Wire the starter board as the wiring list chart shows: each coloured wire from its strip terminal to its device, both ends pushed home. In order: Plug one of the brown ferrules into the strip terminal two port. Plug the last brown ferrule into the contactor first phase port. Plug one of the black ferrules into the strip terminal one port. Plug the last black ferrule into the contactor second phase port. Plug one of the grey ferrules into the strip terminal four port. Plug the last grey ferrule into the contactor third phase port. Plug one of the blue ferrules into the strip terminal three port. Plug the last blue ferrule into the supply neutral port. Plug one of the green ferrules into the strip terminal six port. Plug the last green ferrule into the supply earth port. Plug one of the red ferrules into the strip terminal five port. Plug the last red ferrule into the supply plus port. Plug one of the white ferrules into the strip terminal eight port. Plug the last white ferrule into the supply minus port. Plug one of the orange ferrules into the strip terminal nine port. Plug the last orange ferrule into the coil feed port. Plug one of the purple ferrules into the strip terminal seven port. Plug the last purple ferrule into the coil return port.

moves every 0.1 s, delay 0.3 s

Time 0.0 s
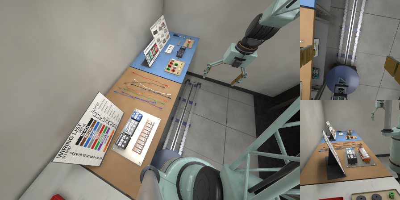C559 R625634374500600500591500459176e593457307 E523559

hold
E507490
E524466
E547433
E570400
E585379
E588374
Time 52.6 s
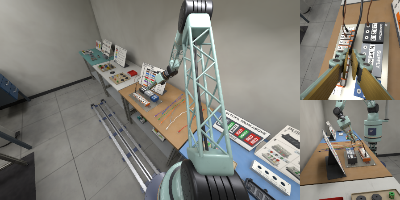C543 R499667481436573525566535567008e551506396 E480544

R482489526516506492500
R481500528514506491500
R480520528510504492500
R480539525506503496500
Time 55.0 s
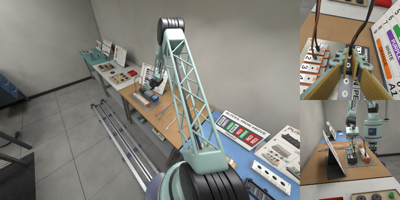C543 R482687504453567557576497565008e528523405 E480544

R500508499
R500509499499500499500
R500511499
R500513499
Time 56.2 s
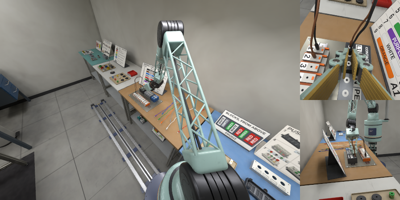C543 R483689504453567558576497565008e529526406 E480544

hold
R500500499
R503495496
R507489491
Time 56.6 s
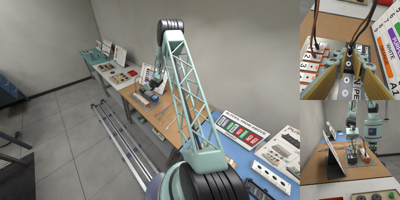C543 R483689504453568557576497565018e528525406 E480544

R514477484498501503500
R520469477496502507500
R526466470491502514500
R530468466487503520500
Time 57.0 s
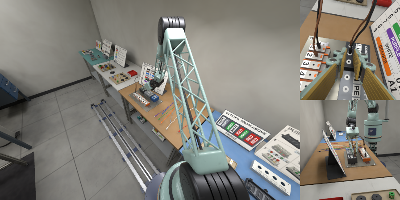C543 R486684500453567557576498565018e531519403 E480544

R532478465482503522500
R531488463479501523500
R532499462476500522500
R534506459473500521500
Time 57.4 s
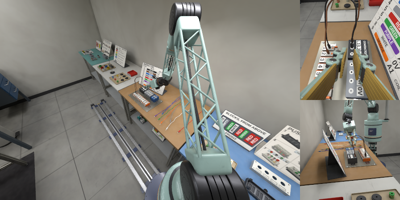C543 R499670485440563549577530556018e547509398 E480544

R534508457471499519500
R534509458470498516500
R534509458469496513500
R534509458468495510500
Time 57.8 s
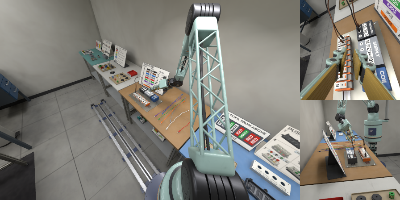C543 R511672470426559532567564538018e567513399 E480544

R535509458467494506500
R535509457466493501500
R534509458466492497500
R534510458465490492500
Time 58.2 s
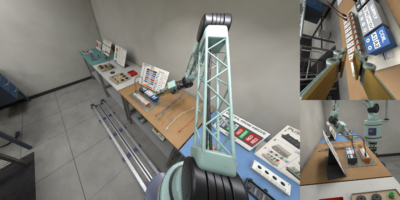C543 R524675452417555504555583507018e582521400 E480544

R535510458465489488500
R536510457464488482500
R537510456464487476500
R536511456465486471500
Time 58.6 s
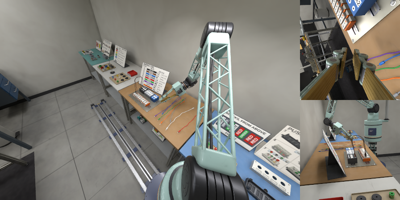C543 R539678434423556469563573475018e588529403 E480544

R535513458467486468500
R529518464472487470500
R520526472480489476500
R510528481488491485500
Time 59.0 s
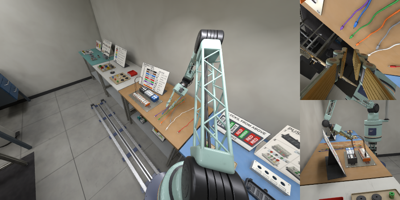C543 R554683416450554433587529459018e581538409 E480544

R503524490
R501516496
R501508498
R500502500
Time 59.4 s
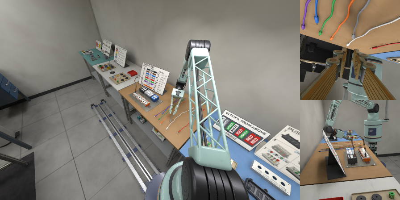C543 R559692408469548418594501465018e574551415 E480544

hold
hold
R498507495500499499497
R496515491501499499500
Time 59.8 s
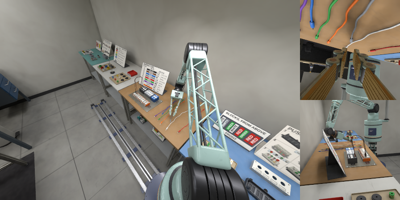C543 R559695407470549418594500466018e574553415 E480544

R495521488501498500500
R496521488501498500500
R496517490
R498510494
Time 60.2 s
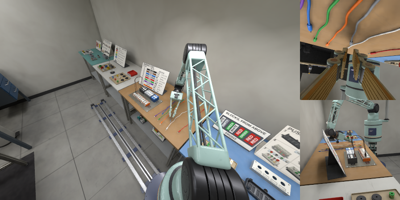C543 R558700404472549418595500468015e572555416 E480544

hold
R500501500
R500500500
R500500500501500500485
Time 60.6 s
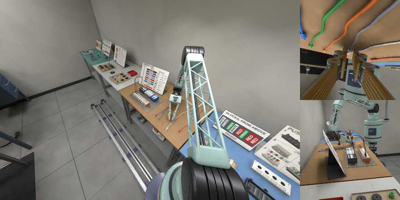C543 R557705401473549417595500469015e571558417 E480544

hold
hold
hold
hold
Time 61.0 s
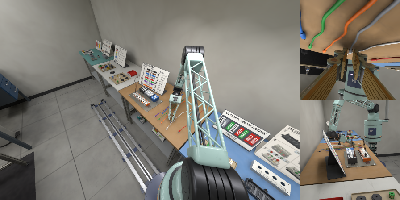C543 R557705401473550418595500469009e571557417 E480544

hold
R500493499
R498485497500500499500
R492475494500498496500
R483468492500495492500
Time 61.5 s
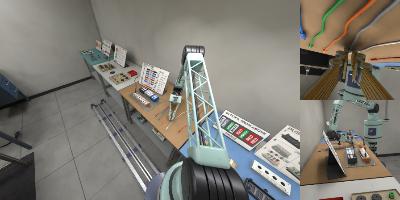C543 R557704401473550418595500469008e571557417 E480544

R471467492501491486500
R462471491503487482500
R457475491504486480500
R457478492506487481500
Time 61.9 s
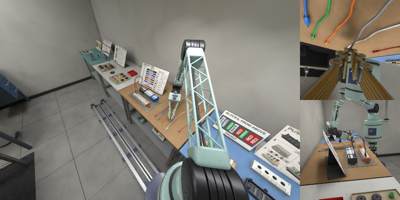C543 R552694399480553418596493472008e560542414 E480544

R457479493508488482500
R458479492510488483500
R458479492512488485500
R458480492513489486500
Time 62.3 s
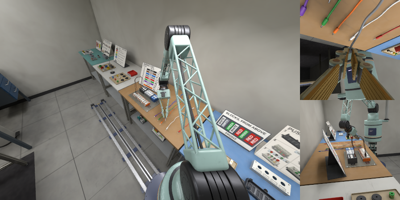C543 R535684395510561421594468487008e528526406 E480544

R456480498516490487500
R454481507520491487500
R457487522524494489500
R462495540526498492500
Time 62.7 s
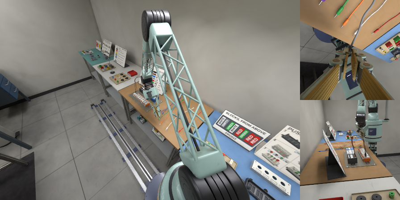C543 R515674392540570440585447495008e500511391 E480544

R468501555528501495500
R470504562529504498500
R472505564529505500500
R472505564529505502500
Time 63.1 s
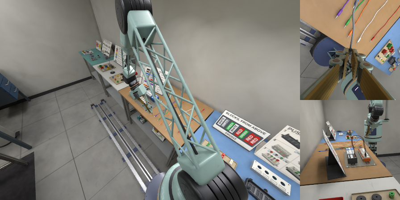C543 R498671407553579469576440477008e484504378 E480544

R472505564529505504500
R471505565529506505500
R472505565528507507500
R472505565527507508500
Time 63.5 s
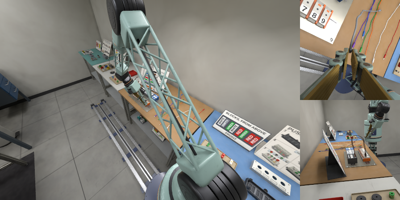C543 R488672431551585492573451452008e479505377 E480544

R474507562524506509500
R477512557521505510500
R484518546515504508500
R491522532510501505500
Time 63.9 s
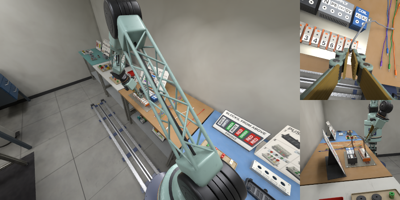C543 R475674457545588517568478430008e476510379 E480544

R496522519506499503500
R501517508
R502509502
hold
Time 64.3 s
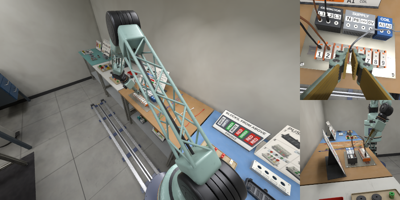C543 R469682474540587529565496424008e474519384 E480544

R502501500
hold
hold
hold
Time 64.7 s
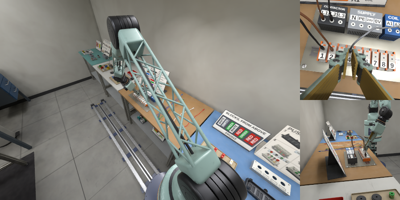C543 R469685475538587531566498425008e474520384 E480544

hold
hold
hold
hold
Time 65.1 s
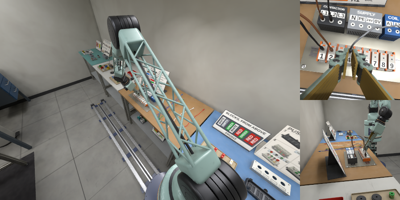C543 R469685475538587531566498425008e474520385 E480544

hold
R500501500501501499500
R500503499502500499500
R500505499503500499500
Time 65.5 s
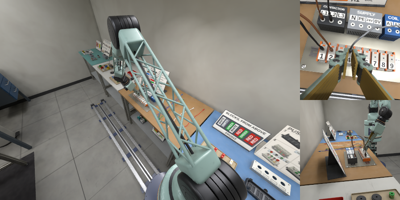C543 R469685475538587531566498425008e474520385 E480544

R500506499
R500506500
R500506500
R500506500
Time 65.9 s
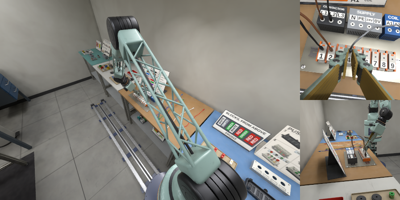C543 R469687475539586534565500424008e473521384 E480544

R500506500
R501508500
R501509500
R501508500499500501500
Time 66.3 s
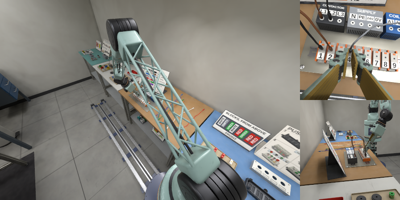C543 R469689475540585534565500424008e472523385 E480544

R500510500
R500511500
R501513499
R501510499
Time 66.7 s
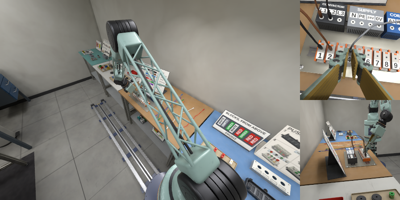C543 R469690475540585534565500424008e472524386 E480544

hold
hold
R501505500
R500501500498500502510
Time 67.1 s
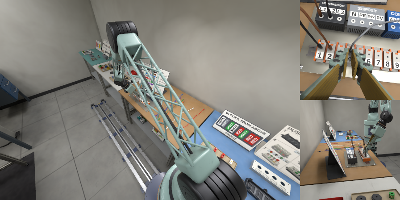C543 R469691475540585535565500424008e471525386 E480544

R500500500
hold
hold
R500498500
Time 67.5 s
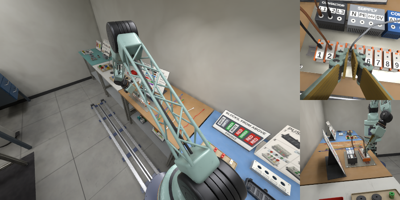C543 R469691475539586533565499424008e472524386 E480544

R498493498
R495487495
R494477490499498498500
R497470485496494495500
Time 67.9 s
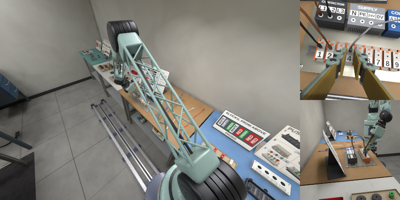C543 R469690474539586533565500424018e472523385 E480544

R505466480491488491500
R514468476485483488500
R524474476480479485500
R533481478477478484500
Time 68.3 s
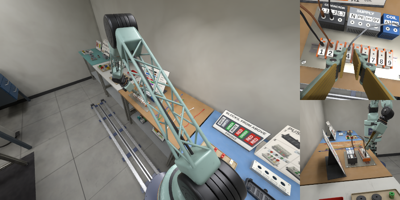C543 R468679469541585532572492431018e472514379 E480544

R540492483475479484500
R544500488474480485500
R547506491473481487500
R549508492472482488500
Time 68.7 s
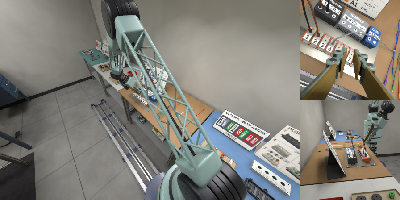C543 R480670460549584522584460465018e477507377 E480544

R550509493471482490500
R550509494470483493500
R550508493470483495500
R550509493470484497500
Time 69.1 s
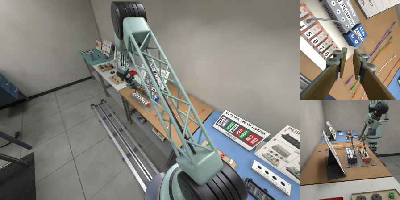C543 R497672456557582507582442503018e484513385 E480544

R548508493470484499500
R549508494469485502500
R549509493469486504500
R547512492471487506500
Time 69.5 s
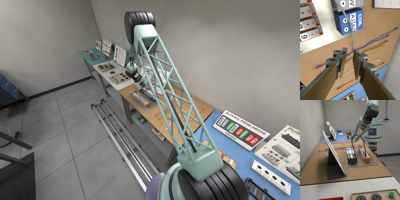C543 R518675453562578487573450548018e496520395 E480544

R544516493474488507500
R534522494480491506500
R523528495488495504500
R511526496495497502500
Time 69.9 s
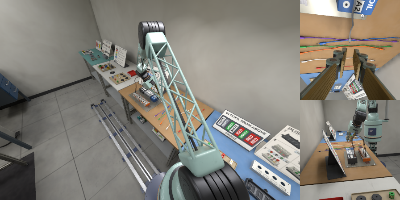C543 R540681450559572465561488579018e510530405 E480544

R506519498
R501510499
R500504500
hold
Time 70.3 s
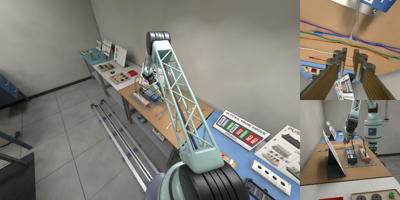C543 R547690448558571459557501582018e514540410 E480544

hold
R501508498500500499500
R502516496
R504523495499500499500
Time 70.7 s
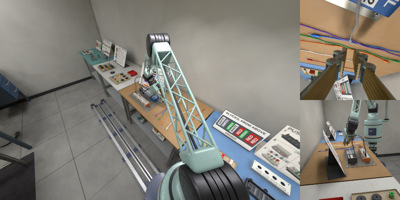C543 R547692448558571460557500582018e514540410 E480544

R505523495499499499500
R504518497
R502511498
hold
